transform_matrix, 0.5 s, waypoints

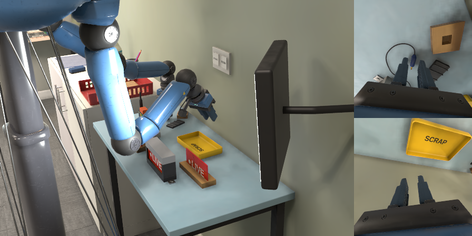R 544 -129 175, 56 11 -82, -25 97 -5, 25. L 624 303 33, -12 -6 -99, 45 -89 0, 25. Base. Camera -443 -1352 824, 52 76 -38, 81 -58 -5
right matrix: -0.788 -0.254 0.561 0.544 -0.236 0.966 0.106 -0.129 -0.569 -0.048 -0.821 0.175; gripper: 0.025
left matrix: 0.885 0.448 -0.125 0.624 0.444 -0.894 -0.060 0.303 -0.139 -0.002 -0.990 0.033; gripper: 0.025
base: 0.000 0.000 0.000

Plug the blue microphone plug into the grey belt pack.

right matrix: -0.788 -0.254 0.561 0.544 -0.236 0.966 0.106 -0.129 -0.569 -0.049 -0.821 0.175
left matrix: 0.886 0.448 -0.123 0.624 0.444 -0.894 -0.060 0.304 -0.137 -0.002 -0.991 0.016
